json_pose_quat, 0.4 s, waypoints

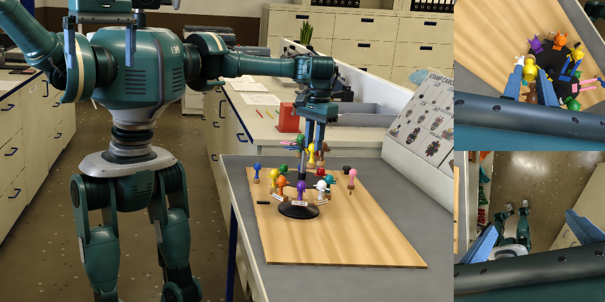R 389 -269 480, 0 0 -100, 0 -100 0, 110. L 437 314 241, 1 1 -100, -100 1 -1, 23. Base. Camera 1334 -678 621, -75 58 -30, 60 80 5
{"right": {"position": [0.389, -0.269, 0.480], "rotation": [0.000, -1.000, 0.000, 0.000], "gripper": 0.110}, "left": {"position": [0.437, 0.314, 0.241], "rotation": [0.004, -0.704, 0.710, 0.000], "gripper": 0.023}, "base": [0.000, 0.000, 0.000]}

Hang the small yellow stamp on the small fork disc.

{"right": {"position": [0.388, -0.269, 0.480]}, "left": {"position": [0.415, 0.326, 0.233], "rotation": [0.002, -0.705, 0.709, -0.004], "gripper": 0.000}}
